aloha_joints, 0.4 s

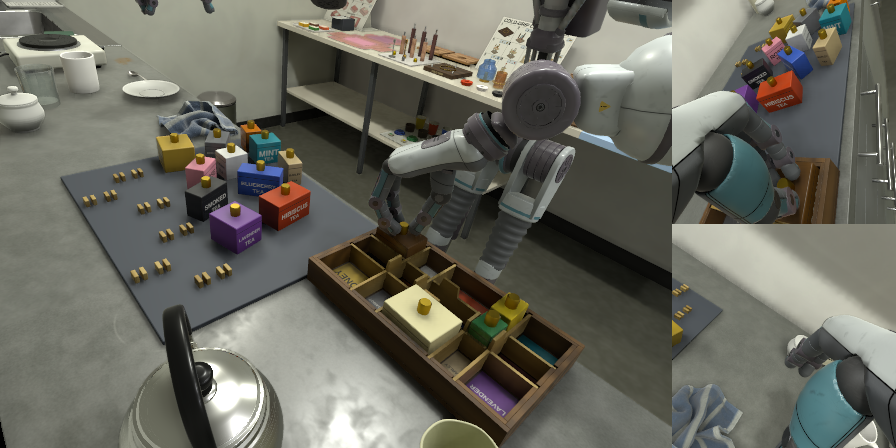R joints 19 68 12 108 66 -79 13, 591 -572 1163, 0 0 -100, 100 0 0, 119, tips 21 -14 152, 30 130 154, 6 130 155. L joints 84 62 -93 119 71 -42 6, 563 154 979, 0 0 -100, -57 82 0, 9, tips 21 -43 153, 34 -71 155, 8 -74 154. Torso joints 555. Base. Camera 1030 478 1339, -57 -59 -56, -76 64 10
[1.465, 1.074, -1.622, 2.083, 1.235, -0.734, 0.107, 0.07, 0.021, -0.043, 0.153, 0.034, -0.071, 0.155, 0.008, -0.074, 0.154, 0.324, 1.190, 0.202, 1.892, 1.145, -1.385, 0.228, 1.00, 0.021, -0.014, 0.152, 0.030, 0.130, 0.154, 0.006, 0.130, 0.155, 0.555, 0.000, 0.000, 0.000]

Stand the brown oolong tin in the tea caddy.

[1.484, 1.080, -1.605, 2.098, 1.258, -0.760, 0.108, 0.25, 0.021, -0.034, 0.153, 0.033, -0.082, 0.155, 0.008, -0.083, 0.154, 0.324, 1.190, 0.203, 1.892, 1.145, -1.385, 0.228, 1.00, 0.021, -0.014, 0.152, 0.030, 0.130, 0.154, 0.006, 0.130, 0.155, 0.555, 0.000, 0.000, 0.000]
